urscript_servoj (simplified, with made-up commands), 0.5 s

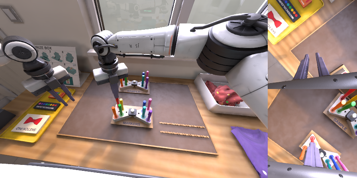R joints 105 -13 -103 66 -69 81 45, 435 128 162, 0 0 -100, 50 -87 0, 0. L joints 122 75 -120 117 98 -88 -80, 379 360 158, 0 0 -100, 87 -50 0, 25. Torso joints 319. Base. Camera 149 7 528, 68 6 -73, 9 -100 0
right: servoj([1.8390, -0.2183, -1.8045, 1.1443, -1.2064, 1.4190, 0.7791])
right: rq_move(255)
left: servoj([2.1300, 1.3134, -2.0879, 2.0470, 1.7027, -1.5341, -1.3993])
left: rq_move(206)
set_torso([0.319])
set_base([0.000, 0.000, 0.0000])

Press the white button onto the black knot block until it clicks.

right: servoj([1.9207, -0.0169, -1.8139, 1.4541, -1.1858, 1.3753, 0.8649])
left: servoj([2.1324, 1.3128, -2.0862, 2.0462, 1.7051, -1.5370, -1.3995])
